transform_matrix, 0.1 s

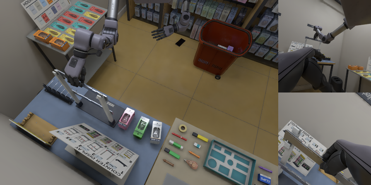R 686 -394 370, 18 -7 -98, 87 -45 19, 0, tips 16 39 123, 21 54 126, 5 54 125, -11 54 120, -30 56 109. L 81 39 142, -16 -87 -46, -76 41 -50, 96, tips 15 12 123, 26 -105 124, 5 -106 125, -16 -106 122, -40 -102 103. Base. Camera 1129 -116 1072, -48 1 -88, 3 100 -1
right matrix: 0.457 0.871 0.179 0.686 0.889 -0.452 -0.073 -0.394 0.017 0.192 -0.981 0.370; gripper: 0.000; thumb: 0.016 0.039 0.123; index: 0.021 0.054 0.126; middle: 0.005 0.054 0.125; ring: -0.011 0.054 0.120; little: -0.030 0.056 0.109
left matrix: -0.624 -0.764 -0.165 0.081 -0.268 0.407 -0.873 0.039 0.734 -0.500 -0.459 0.142; gripper: 0.096; thumb: 0.015 0.012 0.123; index: 0.026 -0.105 0.124; middle: 0.005 -0.106 0.125; ring: -0.016 -0.106 0.122; little: -0.040 -0.102 0.103
base: 0.000 0.000 0.000

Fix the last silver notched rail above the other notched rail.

right matrix: 0.452 0.876 0.171 0.689 0.892 -0.447 -0.065 -0.396 0.020 0.182 -0.983 0.367; gripper: 0.001; thumb: 0.021 0.072 0.105; index: 0.019 0.032 0.115; middle: 0.005 0.046 0.121; ring: -0.011 0.051 0.119; little: -0.030 0.055 0.109
left matrix: -0.624 -0.764 -0.165 0.081 -0.268 0.407 -0.873 0.039 0.734 -0.501 -0.459 0.142
